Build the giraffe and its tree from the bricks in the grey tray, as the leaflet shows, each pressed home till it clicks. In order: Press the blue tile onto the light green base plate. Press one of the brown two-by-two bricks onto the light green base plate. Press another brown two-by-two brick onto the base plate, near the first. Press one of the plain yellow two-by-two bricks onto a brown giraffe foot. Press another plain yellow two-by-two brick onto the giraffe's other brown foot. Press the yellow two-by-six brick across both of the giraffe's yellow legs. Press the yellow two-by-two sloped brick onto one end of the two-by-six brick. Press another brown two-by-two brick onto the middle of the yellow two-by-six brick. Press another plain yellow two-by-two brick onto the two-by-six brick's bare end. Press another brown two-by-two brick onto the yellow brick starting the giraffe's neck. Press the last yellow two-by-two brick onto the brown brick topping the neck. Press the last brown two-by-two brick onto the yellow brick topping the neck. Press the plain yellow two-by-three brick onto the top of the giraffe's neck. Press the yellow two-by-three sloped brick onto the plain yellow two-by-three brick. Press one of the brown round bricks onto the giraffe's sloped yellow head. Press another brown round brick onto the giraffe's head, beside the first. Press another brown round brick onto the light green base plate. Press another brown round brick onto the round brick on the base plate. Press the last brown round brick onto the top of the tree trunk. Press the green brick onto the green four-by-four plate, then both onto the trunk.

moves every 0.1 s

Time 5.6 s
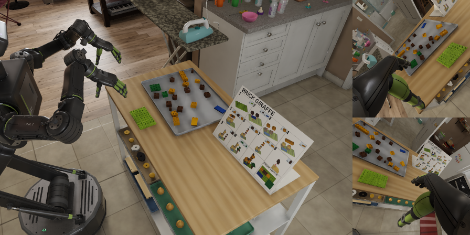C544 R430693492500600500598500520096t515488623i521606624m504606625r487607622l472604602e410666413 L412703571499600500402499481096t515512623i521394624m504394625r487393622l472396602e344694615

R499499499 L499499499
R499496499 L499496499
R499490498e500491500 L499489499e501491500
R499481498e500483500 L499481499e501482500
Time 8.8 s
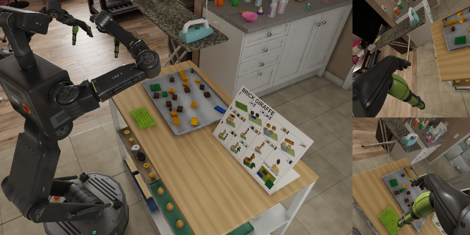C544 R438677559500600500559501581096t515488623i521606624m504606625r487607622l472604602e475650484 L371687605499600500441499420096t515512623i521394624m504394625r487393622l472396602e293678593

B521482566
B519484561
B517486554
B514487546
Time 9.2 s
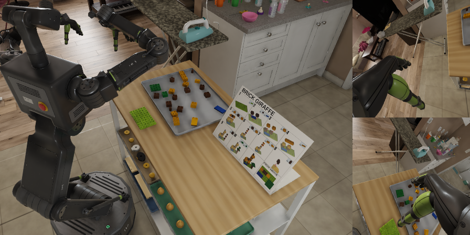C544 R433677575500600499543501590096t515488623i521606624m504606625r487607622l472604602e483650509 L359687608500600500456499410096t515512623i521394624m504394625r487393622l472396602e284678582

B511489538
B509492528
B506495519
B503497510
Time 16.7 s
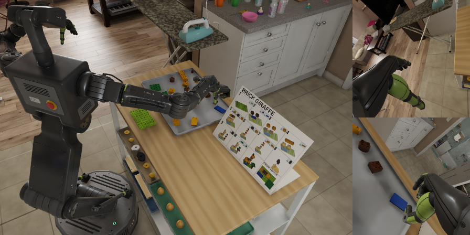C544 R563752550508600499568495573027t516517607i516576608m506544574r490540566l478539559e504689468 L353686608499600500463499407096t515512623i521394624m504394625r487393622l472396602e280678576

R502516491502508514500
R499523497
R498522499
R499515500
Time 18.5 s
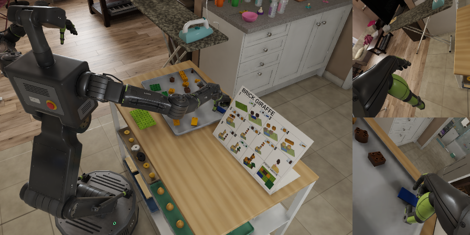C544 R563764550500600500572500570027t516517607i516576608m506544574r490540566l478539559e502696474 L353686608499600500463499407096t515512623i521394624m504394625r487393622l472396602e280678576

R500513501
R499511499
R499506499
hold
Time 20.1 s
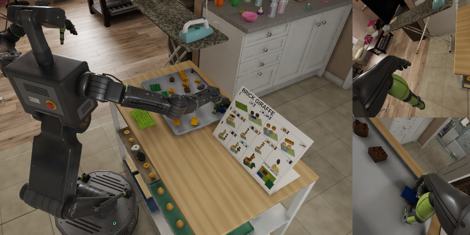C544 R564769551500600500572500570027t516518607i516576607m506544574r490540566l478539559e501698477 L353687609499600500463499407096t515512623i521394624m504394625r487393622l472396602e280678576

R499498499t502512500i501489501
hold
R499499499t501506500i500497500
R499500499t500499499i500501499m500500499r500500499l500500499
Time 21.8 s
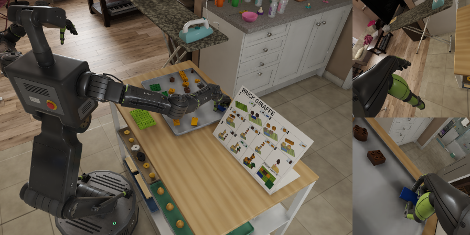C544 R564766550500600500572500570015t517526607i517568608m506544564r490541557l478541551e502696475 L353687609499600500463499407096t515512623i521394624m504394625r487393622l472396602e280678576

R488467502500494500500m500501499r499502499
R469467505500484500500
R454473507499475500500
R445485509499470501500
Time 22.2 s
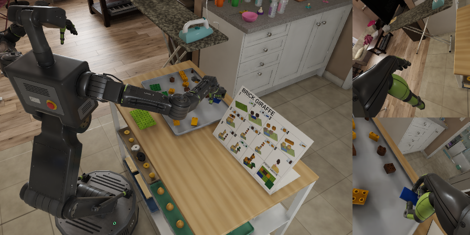C544 R553751552501600500555500584016t517526607i517568608m506545563r490543556l478542551e504689466 L353686608499600500463499407096t515512623i521394624m504394625r487393622l472396602e280678576

R443493510500467501500
R445497509500466501500
R449498508500467501500
R452498506500467501500
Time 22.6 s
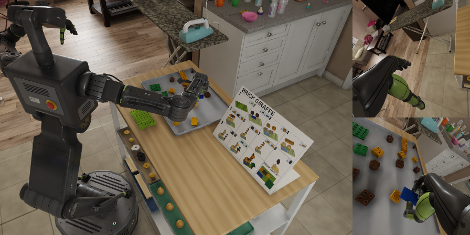C544 R529750556501600500508500600016t517526607i517568608m506545563r490543556l478542551e504688462 L353687609499600500463499407096t515512623i521394624m504394625r487393622l472396602e280678576

R453498504500466501500
R454498502500466501500
R455499501500467501500e500506512
R455500500499467501500e499506513
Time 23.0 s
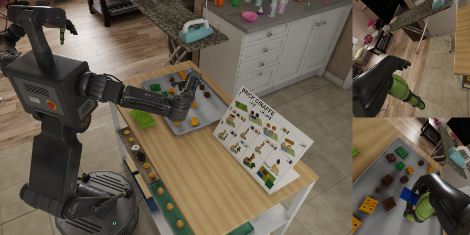C544 R512749557501600500464500593016t517526607i517568608m506545563r490543556l478542551e504690465 L353687609499600500463499407096t515512623i521394624m504394625r487393622l472396602e280678576

R456499498499466501500
R456500496500466501500
R456500494500467501500
R456500492499467501500
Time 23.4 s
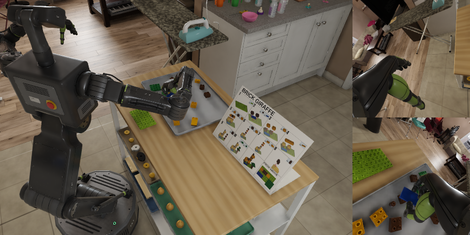C544 R492749556501600500423501564016t517526607i517568608m506545563r490543556l478542551e503694470 L353687609499600500463499407096t515512623i521394624m504394625r487393622l472396602e280678576

R456500490499467501500
R455500488499468501500
R453501487500468500500
R452501485500467500500
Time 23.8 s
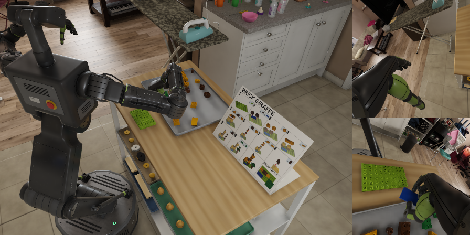C544 R470750551501600500401501512016t517526607i517568608m506545563r490543556l478542551e501698478 L353687609499600500463499407096t515512623i521394624m504394625r487393622l472396602e279678576

R449503483499467501500e493511522
R445507482499468501500e491512525
R450514484499472500500
R463524488500478500500
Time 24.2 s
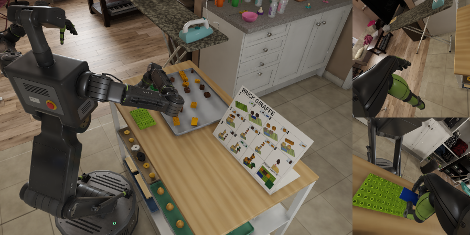C544 R448754544501600500406501465016t517526607i517568608m506545563r490543556l478542551e497704488 L353687609499600500463499407096t515512623i521394624m504394625r487393622l472396602e280678576

R478527492500486501500
R492521495500494501500
R499513498500498500500
hold
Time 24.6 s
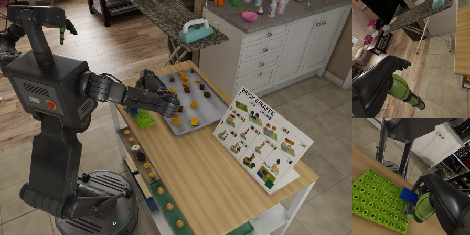C544 R442763542500600500412500452016t517526607i517568608m506545563r490543556l478542551e493709490 L353687609500600500463499407096t515512623i521394624m504394625r487393622l472396602e280678576

hold
hold
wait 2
R501500499
hold
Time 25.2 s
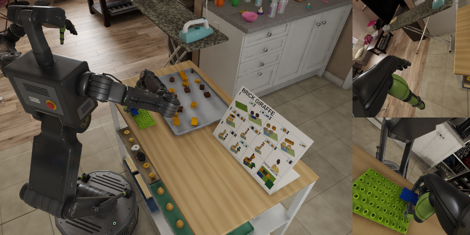C544 R442764542500600500412500452016t517526607i517568608m506545563r490543556l478542551e493709490 L353687609500600500463499407096t515512623i521394624m504394625r487393622l472396602e280678576

hold
hold
R500502496500501500500
R500504494
R500506495
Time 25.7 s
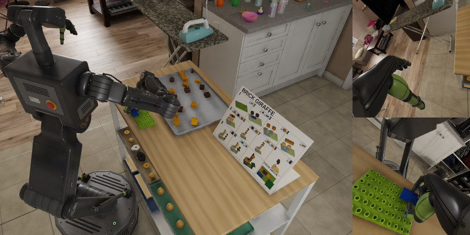C544 R442765541500600500412500453016t517526607i517568608m506545563r490543556l478542551e494710489 L353687609500600499463499407096t515512623i521394624m504394625r487393622l472396602e280678576

R500507497
R500505499
hold
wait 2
R499499500500501500500
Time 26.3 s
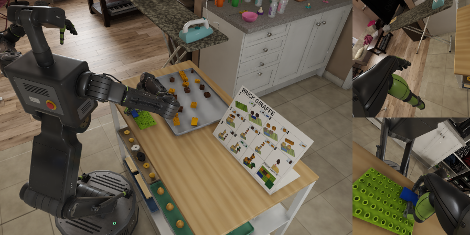C544 R442767540500600500412500453016t517526607i517568608m506545563r490543556l478542551e493710489 L353687609500600500463499407096t515512623i521394624m504394625r487393622l472396602e280678576

R500500500
R500500500
R500500500
R499500500500499500500
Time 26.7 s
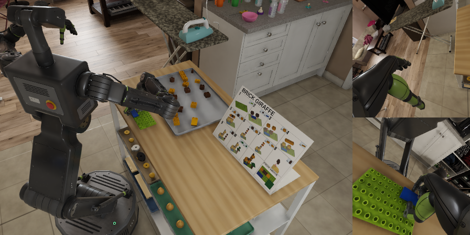C544 R442767541500600500411500454016t517526607i517568608m506545563r490543556l478542551e493710489 L353687609500600500463499407096t515512623i521394624m504394625r487393622l472396602e280678576

R499500499500500500500
R500500498500501500500
R501501498500500500500
R501501498500498500500
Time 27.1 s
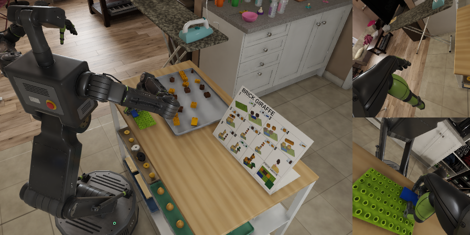C544 R442767541500600500411500453016t517526606i517569608m506545563r490543556l478542551e493710489 L353687609500600499463499407096t515512623i521394624m504394625r487393622l472396602e280678576

R501501499500500500500
R500501500500502500500
hold
R500501499500499500500t501504499i500496499
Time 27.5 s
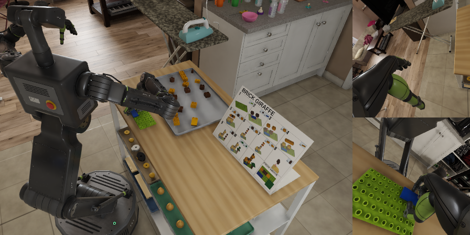C544 R442767541500600499411500454016t517526606i517569608m506545563r490543556l478542551e493710489 L353687609500600500463499407096t515512623i521394624m504394625r487393622l472396602e280678576

R500500499t500501500i500498500
R500499499t500499500i500501500
Rt500497500i500503500
R500499499t499495501i499505500
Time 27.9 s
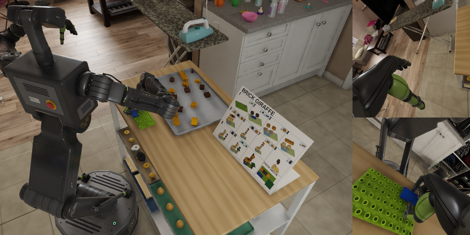C544 R442767541500600499411500453017t517525606i517570608m506545563r490543556l478542551e493710489 L353687609500600499463499407096t515512623i521394624m504394625r487393622l472396602e280678576

R500498499t499496500
R500497499i500502500m500499505r500498503l500499501
R500495499t500499500m500499506r500498506l500498505
R500492499t501506500i501494500m500498510r500498510l501498509
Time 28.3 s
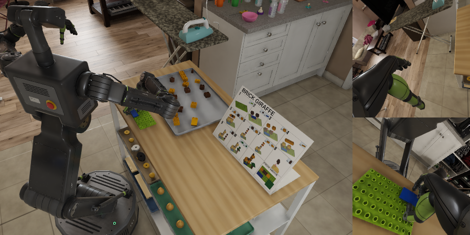C544 R442766541500600499412500453022t516521607i517573608m506544568r490541560l478540554e493710489 L353687609500600500463499407096t515512623i521394624m504394625r487393622l472396602e280678576

R501492501499500502500t501512500i501488500
R502494502499500504500i501488500m500500505
R501497501499500503500
Rt501503500i501495500
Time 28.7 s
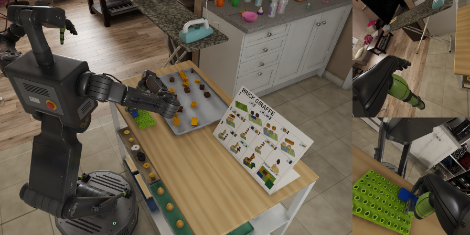C544 R443764541496600498412496453004t517533607i518561608m506544574r490540566l479539560e493710490 L353687609500600500463499407096t515512623i521394624m504394625r487393622l472396602e280678576

R500500499t500503500
R500501499t500495499i501497499r500500499l500500499
Rt500498498i501495498m500500498r500500497l500500498
Rt500500499i500499500m500499500r501500500l501500500
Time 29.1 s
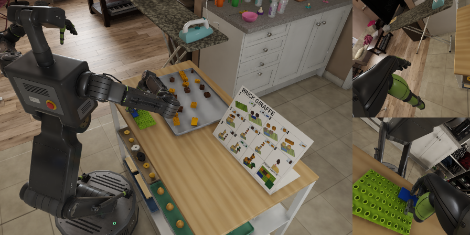C544 R443764541497600498412496453004t517532606i519557607m506544574r490540565l479539559e493710490 L353687609500600500463499407096t515512623i521394624m504394625r487393622l472396602e280678576

R500500499i499499500m500500499r501500500l501500500
R500501499t500503501i499502501m500500501r500500501l500500501
R500502499t500501500i500499500
R500503499t500503499i500497499m500500499r499500499l500500499
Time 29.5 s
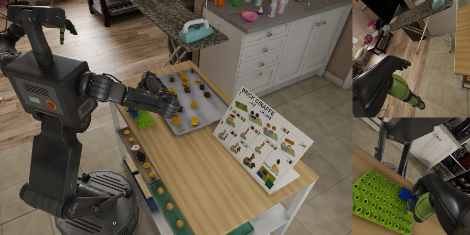C544 R443765541497600498412496453000t518535606i519556608m506543574r490540566l479539559e493710490 L353687609500600500463499407096t515512623i521394624m504394625r487393622l472396602e280678576

R500506499t500501500i500501500m500500501r500500501l500500501
R499509499t500501501m500500501
R500510499r500500501l500500501
R500512499i499503503
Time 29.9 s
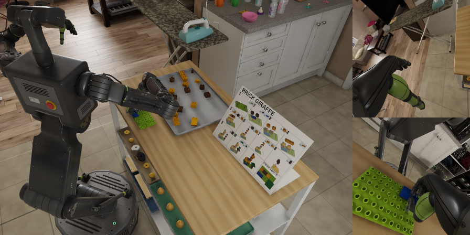C544 R443767541496600498412496453000t518537605i519556605m506543574r490540566l479539560e493711490 L353686608500600500463500407096t515512623i521394624m504394625r487393622l472396602e280678576

R500511499t500499501i499502502
Rt500501500i500499501m500500498r500500498l500500498
Rt500503500i500497500m500500497r500500497l501500497
Rt500504500m500500497r500500497
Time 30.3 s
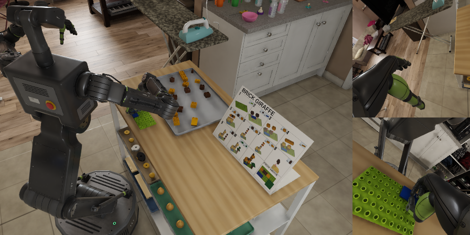C544 R442768541496600498412496453000t518538603i519555604m506543573r490540565l479539558e492711490 L353687608500600500463499407096t515512623i521394624m504394625r487393622l472396602e280678576

R501507499m500500498r500500498
R501503499t500498502i499502503
R502497499t500493503i499507504m500500502r500500502l500500501
R502488499t500490504i498510504l500500502
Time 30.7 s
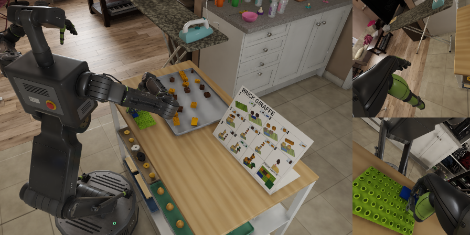C544 R443767541497600498412496453000t518537604i519557606m507543572r490540564l479539558e492711490 L353687609499600499463499407096t515512623i521394624m504394625r487393622l472396602e280678576

R500479499t500492503i499509503
R499469499m500500502r500500502
R499466498l500500501
R500477499
